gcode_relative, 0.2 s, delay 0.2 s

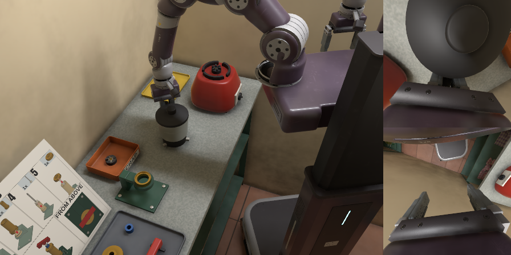R 245 -85 280, 0 0 -100, 0 100 0, 94. L 240 510 71, -15 -2 -99, -18 98 0, 22. Base. Camera -675 501 899, 71 -6 -71, -12 -99 -4

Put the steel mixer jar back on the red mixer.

T2 G91 G1 X0.3 Y0.0 Z3.8 A0.0 B0.0 C0.0 S0.0
